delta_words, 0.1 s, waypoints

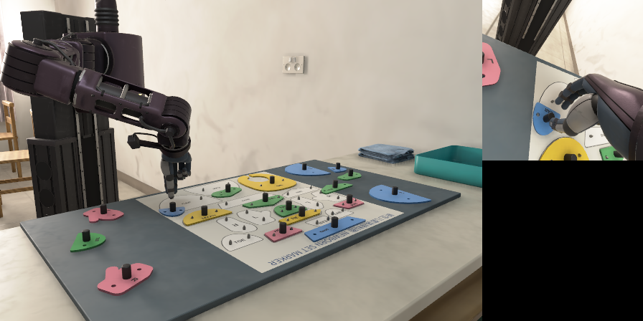R -156 270 853, 0 100 0, -15 0 99, 22, tips 12 22 104, 20 56 105, 5 57 105, -8 34 55, -18 33 50. Base. Camera 333, 0 23 97, 100 0 0

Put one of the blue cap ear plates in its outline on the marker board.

R right 1 down 4 cw 1 open 1t500499500i500501500m500500500r500500500l500501499 B500500500
